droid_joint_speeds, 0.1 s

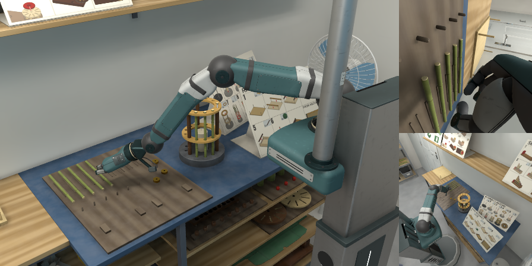R joints -49 73 71 -25 -66, 582 562 925, 80 8 -60, -10 100 0, 6, tips 17 32 106, 18 62 108, 6 43 74. Torso joints 778. Base. Camera -671 948 1764, 74 -47 -48, -54 -84 -2

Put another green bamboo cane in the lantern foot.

[0.00, 0.01, -0.02, 0.03, 0.00, 0.94, 0.000, 0.000, 0.000, 0.000, 0.000, 0.000, 0.000, 0.000, 0.000, -0.001, 0.000, 0.000, 0.00]
